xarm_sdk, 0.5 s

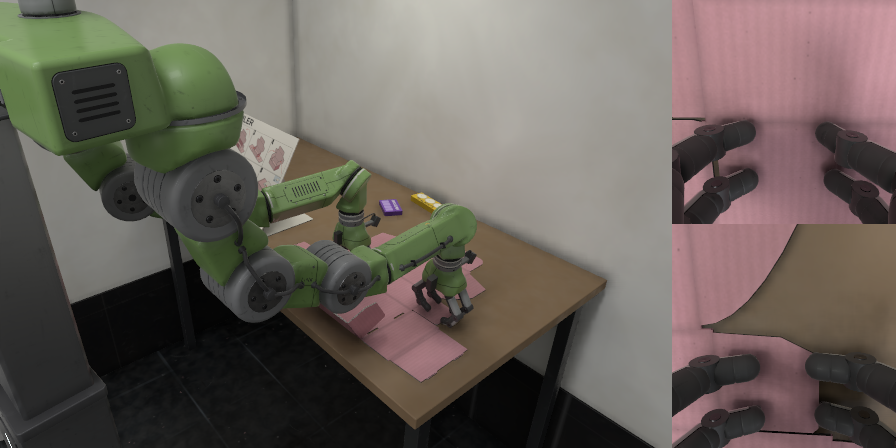R 626 -226 786, 12 9 -99, -10 -99 -11, 26, tips 18 -21 131, 18 21 131, -18 27 133, -18 -21 130. L 587 9 796, 1 -2 -100, -11 -99 2, 39, tips 18 28 146, 18 -27 144, -18 -26 144, -18 37 145. Base. Camera -217 -720 1541, 63 61 -49, 70 -72 0
right.set_servo_cartesian([626.5, -226.1, 786.0, -173.9, -6.4, -6.5])
right.set_gripper_position(176)
right.move_thumb(18.4, -21.4, 130.7)
right.move_index(18.4, 20.7, 130.5)
right.move_middle(-18.4, 27.4, 132.6)
right.move_ring(-18.4, -20.5, 130.5)
left.set_servo_cartesian([587.2, 9.2, 795.9, 178.9, -0.5, -6.6])
left.set_gripper_position(263)
left.move_thumb(18.3, 28.2, 145.9)
left.move_index(18.4, -26.8, 144.4)
left.move_middle(-18.4, -25.6, 144.2)
left.move_ring(-18.4, 37.1, 145.4)
base.move(0.0, 0.0, 0.0)

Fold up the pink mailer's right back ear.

right.set_servo_cartesian([629.5, -209.3, 822.6, -173.7, -6.2, -6.6])
right.set_gripper_position(177)
right.move_thumb(18.4, -21.3, 130.7)
right.move_index(18.4, 20.9, 130.7)
right.move_middle(-18.4, 13.7, 128.9)
right.move_ring(-18.4, -20.8, 130.6)
left.set_servo_cartesian([583.4, 13.8, 777.6, 180.2, 0.0, -6.8])
left.set_gripper_position(326)
left.move_thumb(18.3, 31.6, 146.5)
left.move_index(18.4, -31.5, 145.9)
left.move_middle(-18.4, -31.4, 146.7)
left.move_ring(-18.4, 32.9, 146.8)
base.move(-0.1, 0.1, 0.0)
